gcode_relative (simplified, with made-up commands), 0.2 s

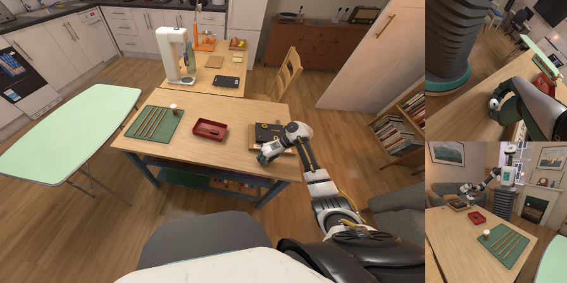R 407 -344 777, -1 0 -100, 0 100 0, 19, tips 15 30 124, 23 65 125, 6 63 125, -10 40 60, -21 40 54. Base. Head -9 50. Camera 89 -16 1424, 60 -9 -80, -15 -99 0

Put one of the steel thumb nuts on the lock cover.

G91 G1 X-0.2 Y0.4 Z5.4 A0.0 B0.0 C0.0 S4.3
